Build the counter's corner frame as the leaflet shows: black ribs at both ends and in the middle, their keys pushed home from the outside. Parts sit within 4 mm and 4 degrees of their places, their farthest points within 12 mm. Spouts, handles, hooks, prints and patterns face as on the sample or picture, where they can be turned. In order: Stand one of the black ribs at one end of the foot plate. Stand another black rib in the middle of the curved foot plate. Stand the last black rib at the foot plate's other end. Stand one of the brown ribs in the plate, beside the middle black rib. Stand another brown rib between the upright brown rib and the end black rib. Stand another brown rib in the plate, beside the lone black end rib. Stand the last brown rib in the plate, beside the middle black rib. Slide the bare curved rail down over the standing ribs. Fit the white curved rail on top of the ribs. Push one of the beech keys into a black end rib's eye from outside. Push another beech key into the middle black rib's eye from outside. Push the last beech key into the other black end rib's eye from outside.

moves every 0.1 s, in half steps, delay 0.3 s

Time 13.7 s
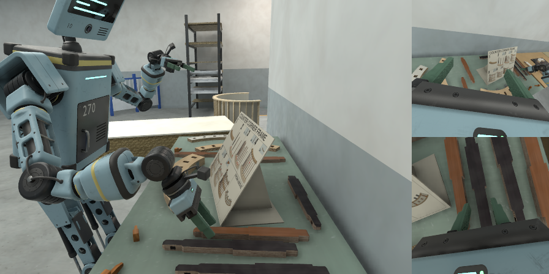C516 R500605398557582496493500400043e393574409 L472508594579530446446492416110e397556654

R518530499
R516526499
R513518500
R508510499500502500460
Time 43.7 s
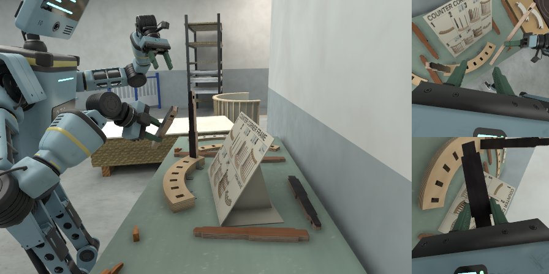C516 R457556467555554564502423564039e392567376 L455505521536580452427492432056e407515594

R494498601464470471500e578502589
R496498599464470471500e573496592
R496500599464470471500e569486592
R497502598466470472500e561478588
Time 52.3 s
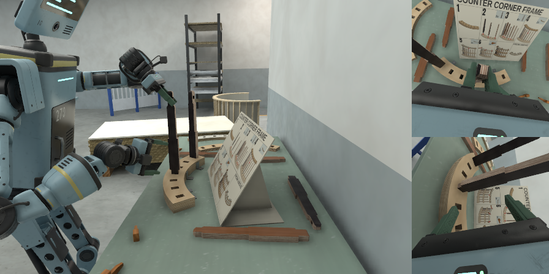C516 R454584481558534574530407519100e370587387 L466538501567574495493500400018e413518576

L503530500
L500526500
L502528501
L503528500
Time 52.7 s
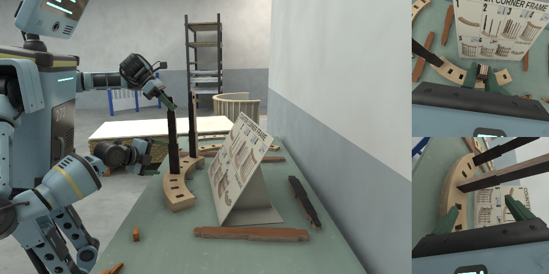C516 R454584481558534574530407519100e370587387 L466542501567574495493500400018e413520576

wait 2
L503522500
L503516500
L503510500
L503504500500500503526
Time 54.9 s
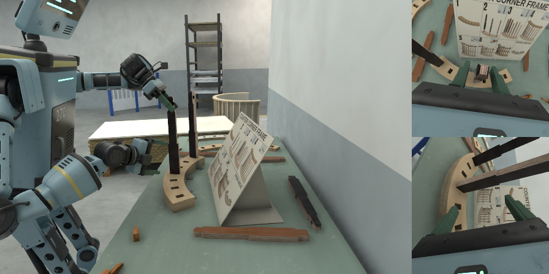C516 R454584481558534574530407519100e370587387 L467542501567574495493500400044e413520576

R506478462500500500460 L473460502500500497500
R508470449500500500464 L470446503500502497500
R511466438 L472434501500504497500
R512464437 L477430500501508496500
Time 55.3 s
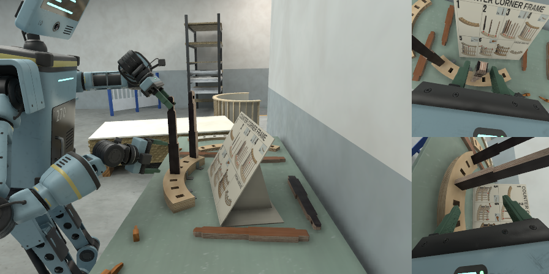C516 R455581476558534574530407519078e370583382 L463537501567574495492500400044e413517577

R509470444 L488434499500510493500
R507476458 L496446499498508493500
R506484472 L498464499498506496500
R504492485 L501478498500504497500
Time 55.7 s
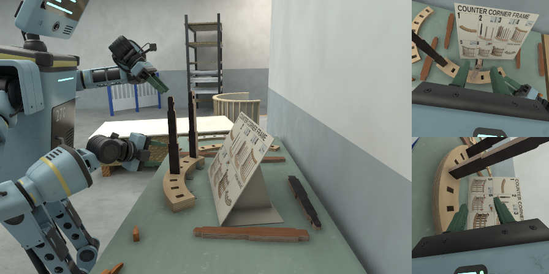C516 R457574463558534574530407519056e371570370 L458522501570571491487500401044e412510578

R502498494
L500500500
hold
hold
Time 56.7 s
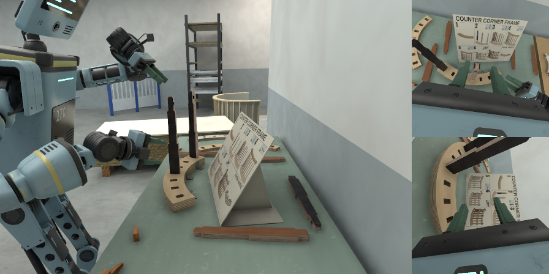C516 R458571459558534574530407519056e372566365 L458516502572569489485500401044e411507578

B498479529
B498476533
B498473537
B497471541
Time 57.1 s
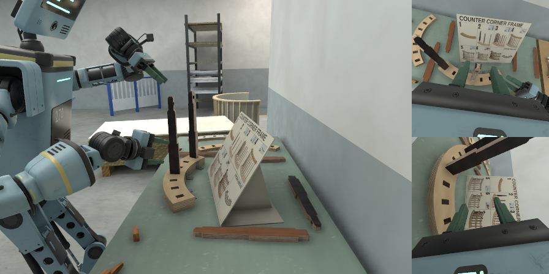C516 R460571460554534577529407521056e379566362 L458516502572569493490500400044e407507577

B497469544
B497467547
B497465549
B497464551
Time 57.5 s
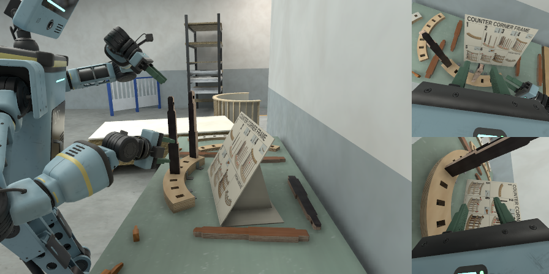C516 R466571463543534584526407524056e400566354 L457516504572569502503500400044e396507571

B497463552
B497462553
B498462553
B498462554
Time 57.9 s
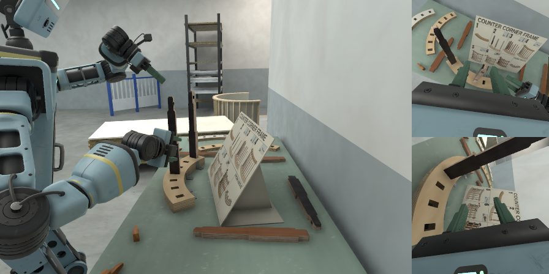C516 R471571467530534589522407528056e423566349 L456516507571569513519500402044e385507563

B497462554
B497463552
B497464551
B497465549
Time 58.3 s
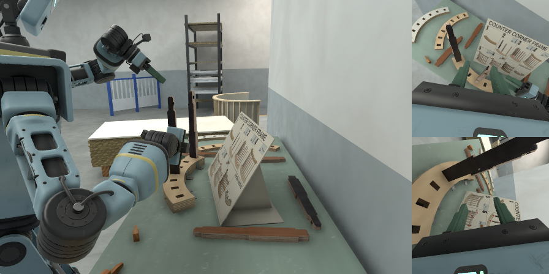C516 R476571471516534593518407531056e443566348 L455516509569569523533500405044e378507555

B497467547
B497469544
B497471540
B498474537
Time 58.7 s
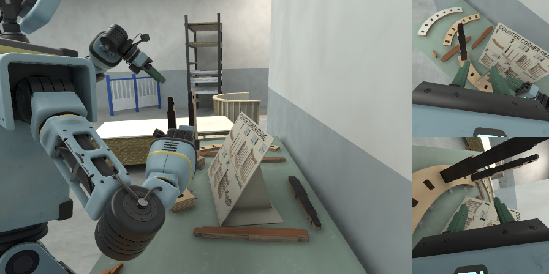C516 R480571478500534594512407534056e472566351 L454516511563569535549500413044e369507542

B498477533
B498480529
B498482524
B498486519
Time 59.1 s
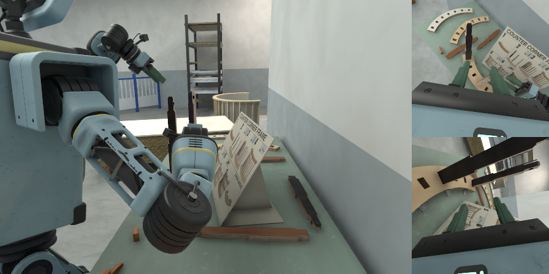C516 R483571483488534593508407535056e489566356 L452516512559569543559500419044e364507533

B499490515
B499493510
hold
hold
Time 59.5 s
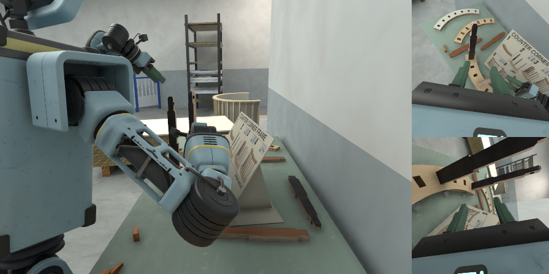C516 R484571485483534592506407535056e496566358 L452516513556569546564500423044e363507529

hold
hold
hold
hold
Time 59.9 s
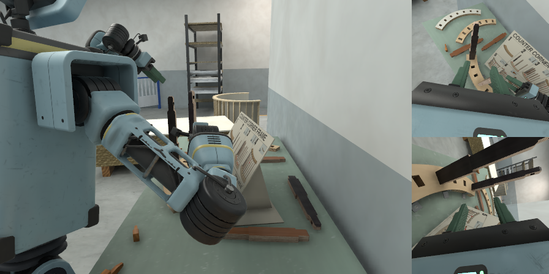C516 R484571486481534592505407535056e499566359 L451516513555569547565500424044e362507528

R499488502499500502500
R496470502498498503500
R494446505496496505500
R491424508496494509500
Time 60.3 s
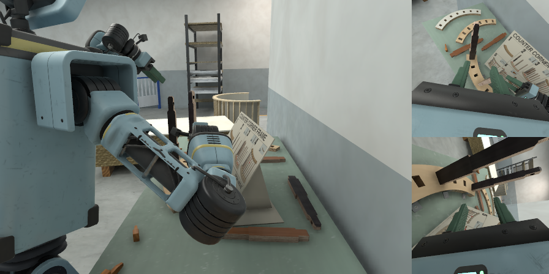C516 R484571486481534592506407536056e499565360 L451516513555569547565500424044e362507528

R490408510493494512500
R489400512493494512500
R489396512492494511500
R489394512490494513500
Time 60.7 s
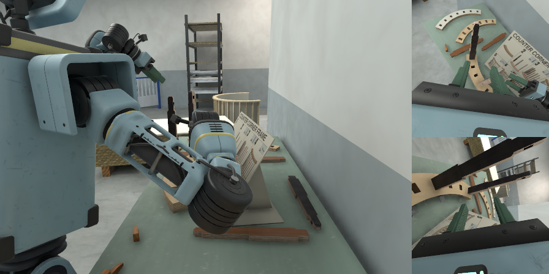C516 R482558487476536590509408539056e505560366 L451516513555569547565500424044e362507528

R490396510492492514500
R494402508492494514500
R510422500488498513500
R532448491482502514500
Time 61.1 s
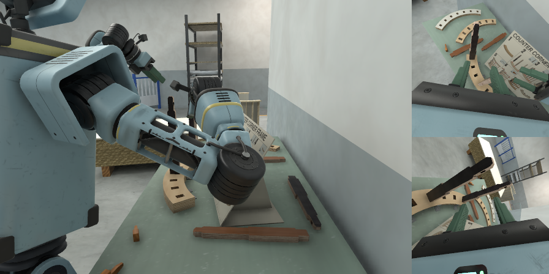C516 R480535490469539586516412546056e513552379 L451516513555569547565500424044e362507528

R558484479477508518500
R580512467473512520500
R593528462470516520500
R597532460468518519500
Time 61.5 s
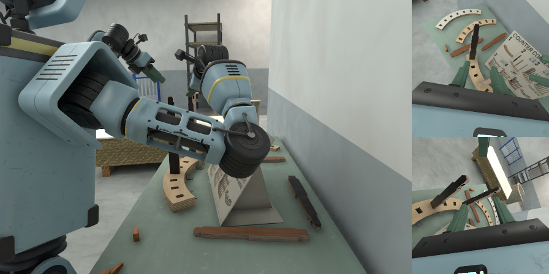C516 R484521489464546581525421556056e516544385 L451516513555569547565500424044e362507528

R597534460468520519500
R597536460468522519500
R597536460468524516500
R597534460468524516500
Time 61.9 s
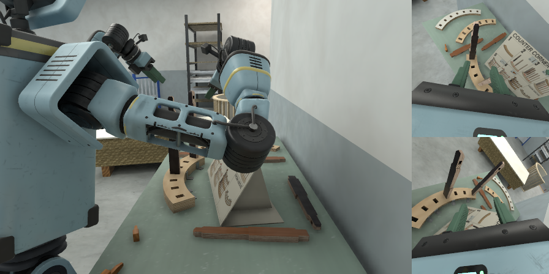C516 R505526481465558573543440568056e517539378 L451516513555569547565500424044e362507528

R596534462469524514500
R597536460470526513500
R598536459469528512500
R597536460470528510500
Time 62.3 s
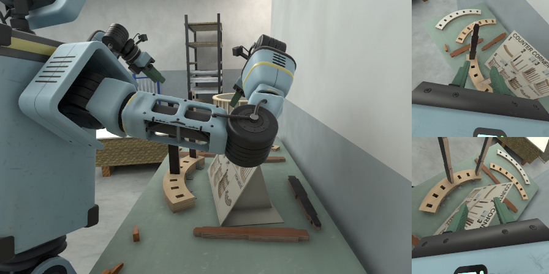C516 R526534472469571564562464570056e518535377 L451516513555569547565500424044e362507528

R588544463476528509500
R578556466480530507500
R563572470486532505500
R550584473492532504500
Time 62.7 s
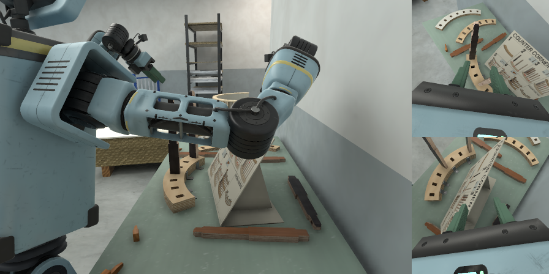C516 R548542463474581553578486561056e519533382 L451516513555569547565500424044e362507528

R545592474496532502500
R541596476499532502500
R539598474500532503500
R536598475502534504500
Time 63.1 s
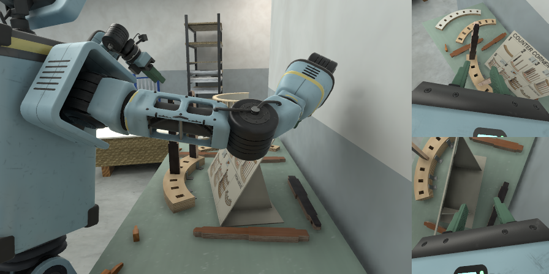C516 R561559457482585550591495542056e518535377 L451516513555569547565500424044e362507528

R536598475503534502500
R538596476505532504500
R535590476505528504500
R530578480503524502500
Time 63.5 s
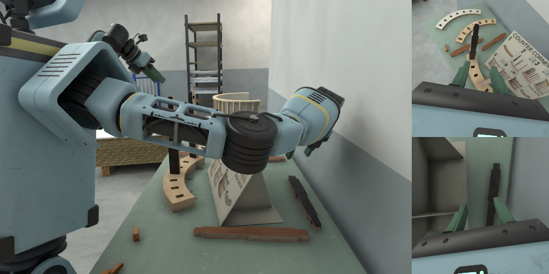C516 R570581451493584554598497518056e515539370 L451516513555569547565500424044e362507528

R521554486502518501500
R512534491502512501500
R506516495
hold
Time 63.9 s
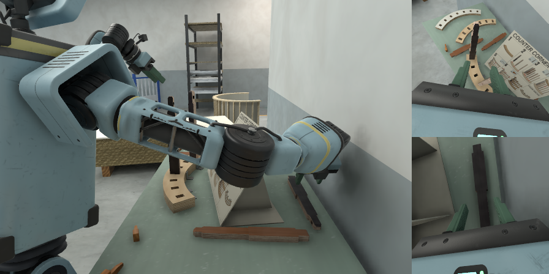C516 R576597447501582557600499499056e514544370 L451516513555569547565500424044e362507528

hold
hold
R500500500
R500502500
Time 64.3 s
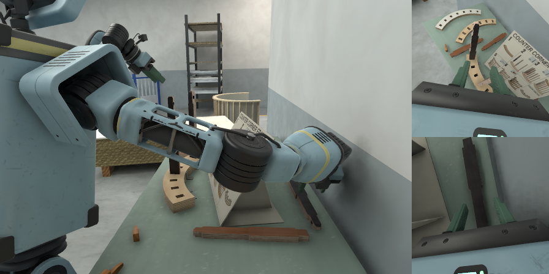C516 R578602446504582557600500494056e513546371 L451516513555569547565500424044e362507528

R498508506
R496516512500502500500
R493528520
R490538523
R494540525500502500500
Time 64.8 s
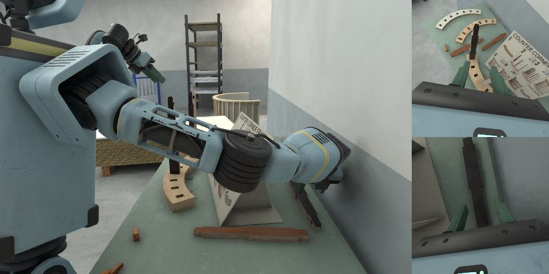C516 R578604447504582557600500493056e513547372 L451516513555569547565500424044e362507528

R496538525
R498532523
R500526517
R502518511
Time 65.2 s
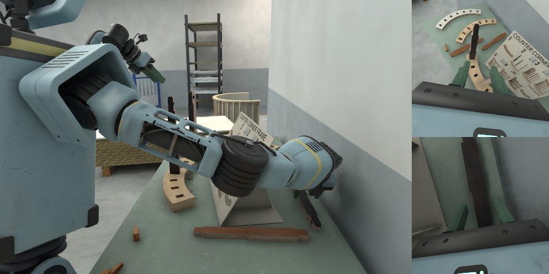C516 R576612452504582557600500492056e512552377 L451516513555569547565500424044e362507528

R501512508
hold
R499502502
R500500500500500500460
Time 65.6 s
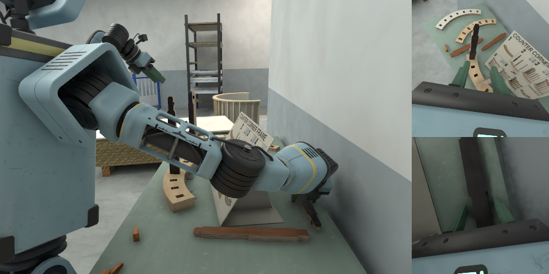C516 R576617455505582557600500492056e512555381 L451516513555569547565500424044e362507528

R500500500500500500460
R500500500500500500460
R500500500500500500460
R500500500500500500471
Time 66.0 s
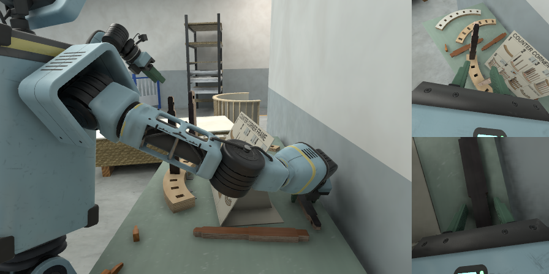C516 R576617456505582557600500492042e512555381 L451516513555569547565500424044e362507528

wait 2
R501494498
R500486497
R499470494
R500456493e503486480
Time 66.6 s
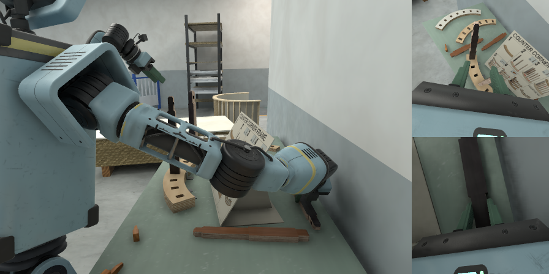C516 R576617455505582557600500492029e512555381 L451516513555569547565500424044e362507528

R504440488504504501500
R504432485509506502500
R500426487513504500500
R495430494516502499500
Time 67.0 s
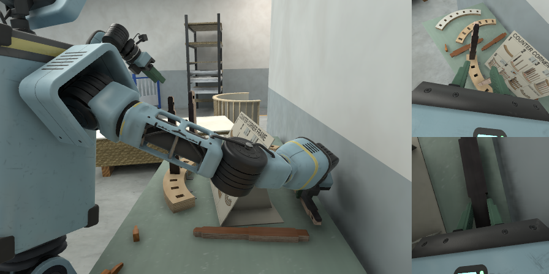C516 R576609454505582558600500492029e513551376 L451516513555569547565500424044e362507528

R495446504514500498500
R497468510510496500500
R500490513506494499500
R503504510
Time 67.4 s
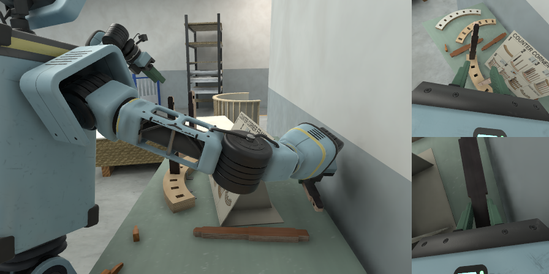C516 R576594452507576565599501489029e513545367 L451516513555569547565500424044e362507528

R502506504
hold
hold
hold
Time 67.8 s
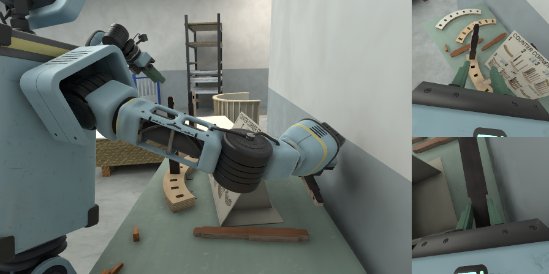C516 R576592454505574567600500492029e513546369 L451517513555569547565500424044e362507528

R500500500500498500500 B500500499
B498502493
B495504482
B491507468
R498496499 B487510455
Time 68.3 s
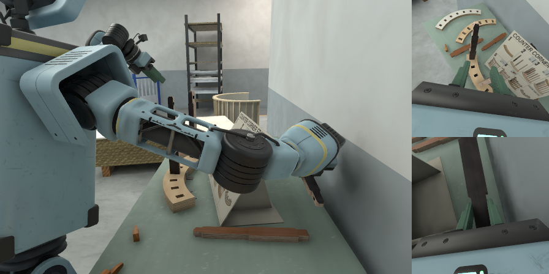C516 R576592453505574567600500492029e512546368 L452517513555569547565500424044e363507528

B485513445
B483514437
B482516432
B480517428
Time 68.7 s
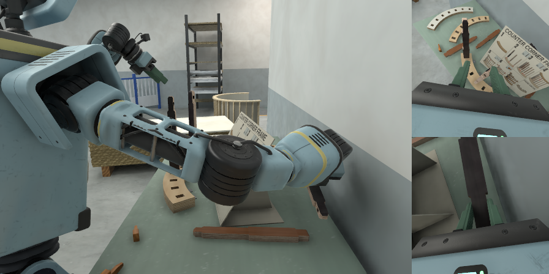C516 R574593430512574566598500481029e499546350 L456517503560569541556500417044e371507527

B480517426
B481516427
B482515432
B483514439
